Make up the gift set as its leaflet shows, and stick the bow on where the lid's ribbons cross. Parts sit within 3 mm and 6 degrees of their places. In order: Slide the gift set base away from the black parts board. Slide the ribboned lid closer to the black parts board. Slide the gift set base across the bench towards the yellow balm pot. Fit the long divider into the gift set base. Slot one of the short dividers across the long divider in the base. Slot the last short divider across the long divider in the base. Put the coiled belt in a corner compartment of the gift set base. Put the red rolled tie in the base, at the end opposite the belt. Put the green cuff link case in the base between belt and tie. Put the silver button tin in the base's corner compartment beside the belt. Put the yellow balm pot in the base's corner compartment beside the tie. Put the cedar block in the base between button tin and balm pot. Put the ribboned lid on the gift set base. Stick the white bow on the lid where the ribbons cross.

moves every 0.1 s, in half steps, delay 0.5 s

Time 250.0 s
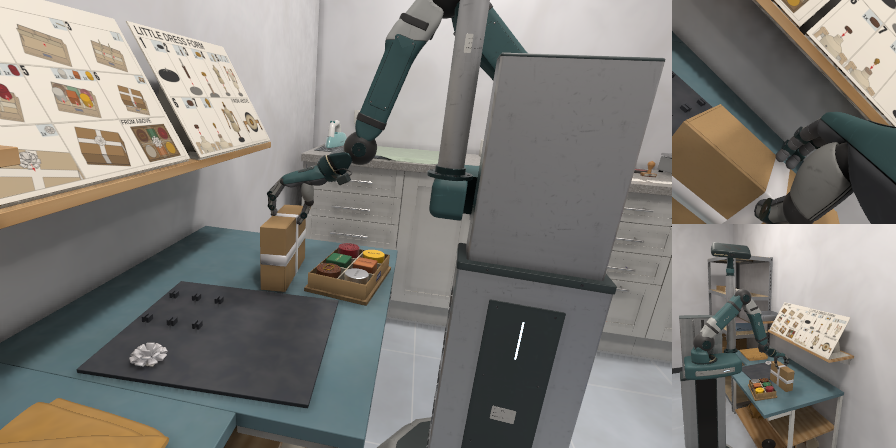C517 R473572488474597504404474513048t515515624i521577625m504579626e551449481

R521456509493504464500
R527470511495504463500
R532484513495504463500
R534498513495504463500
R533506511494504461500
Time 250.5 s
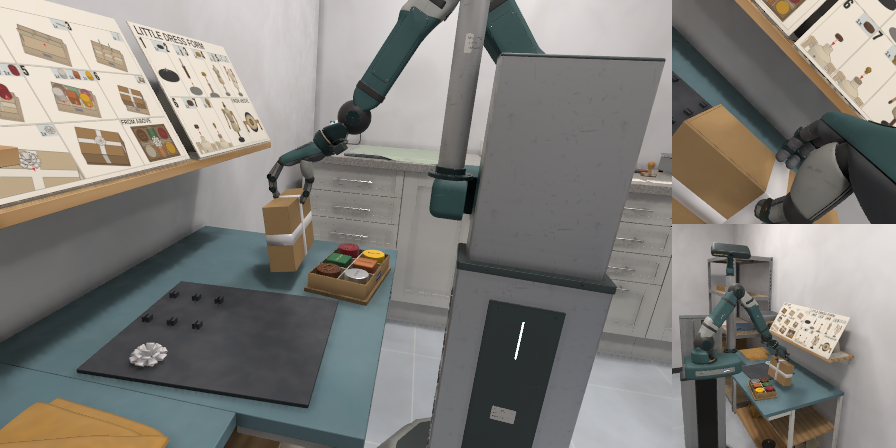C517 R474559489490599502402490514048t515515624i521577625m504579626e561441480

R530512511492504462500
R529516512493504464500
R526520512493504464500
R525524511492504462500
R522530508492504462500
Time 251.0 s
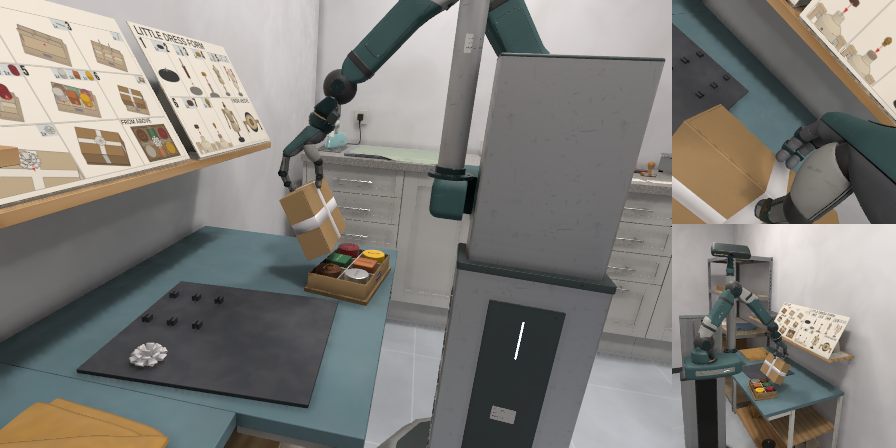C517 R484554491523597496404524517048t515515624i521577625m504579626e566438480

R519534507492502462500
R516538507493502464500
R514540507492502465500
R509544505492502462500
R505548503492502462500
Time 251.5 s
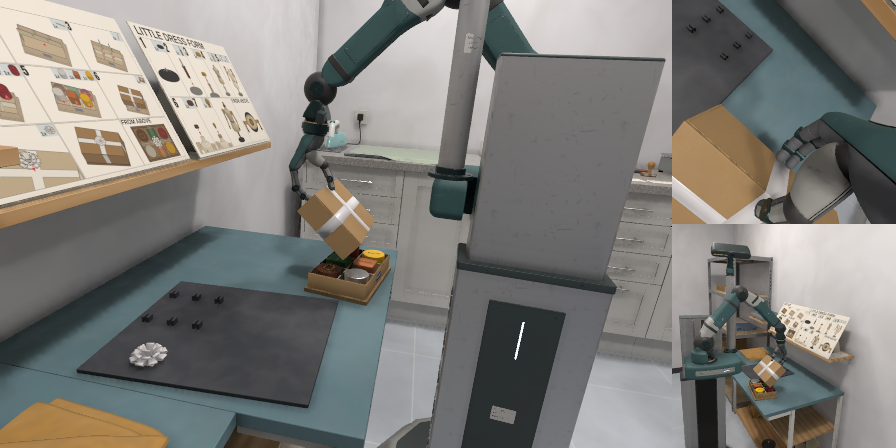C517 R492559494554583488419556518048t515515624i521577625m504579626e558444484

R503556503492502462500
R501558502492500465500
R500558500493500470500t502522496
R500550500495500475500
R502530499497500487500
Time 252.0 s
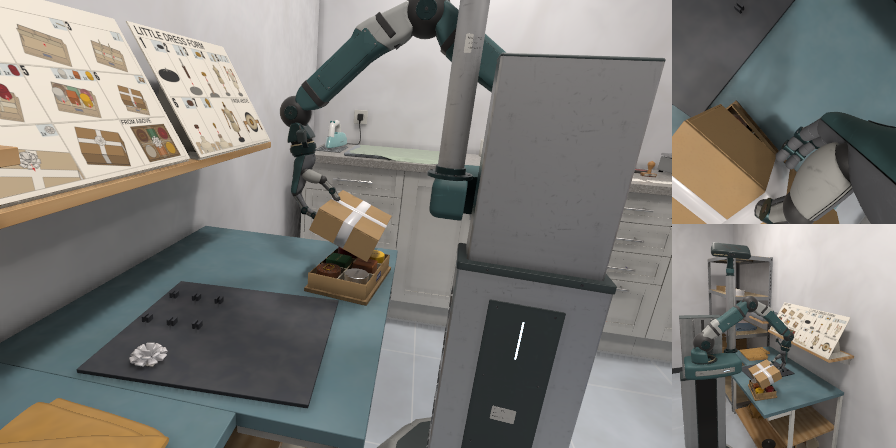C517 R497569495579559481443581514048t515515624i521577625m504579626e543458488

R502510499
R502500499500500500500
hold
B499500500
B490500500
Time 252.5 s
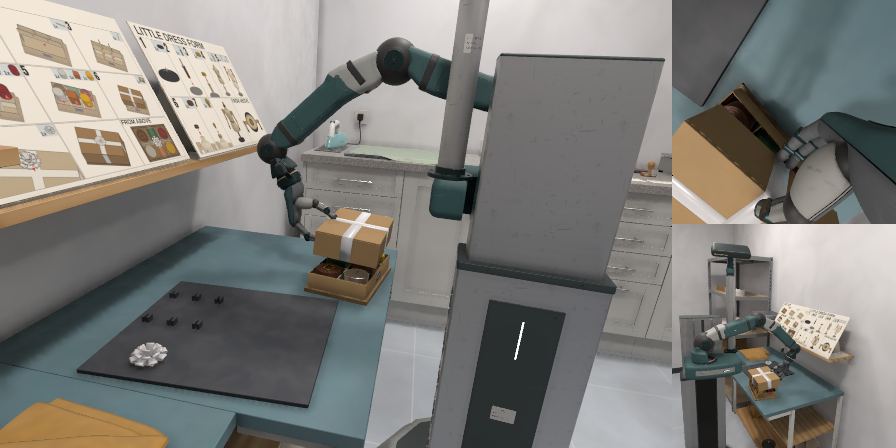C517 R497582495591534477467594509048t515515624i521577625m504579626e530482492

R500498500 B476500500
B465500500
B465500501
B476500501
hold
